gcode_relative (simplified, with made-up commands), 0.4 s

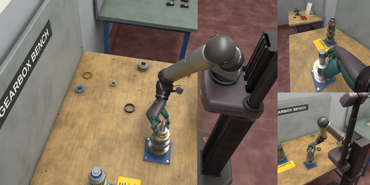R 314 274 194, -41 39 -83, 71 71 -1, 26, tips 16 18 124, 15 74 125, 6 45 62, -10 43 56, -22 41 51. Base. Camera 389 967 1236, 4 -65 -76, -99 -14 6

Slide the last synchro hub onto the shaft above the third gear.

G91 G1 X18.0 Y-16.6 Z34.1 A0.0 B0.0 C0.0 S38.3
M100 (thumb) -0.8 -20.7 0.7
M100 (index) -0.6 20.0 1.3
M100 (middle) 0.0 -0.1 2.2
M100 (ring) 0.2 -0.3 1.7
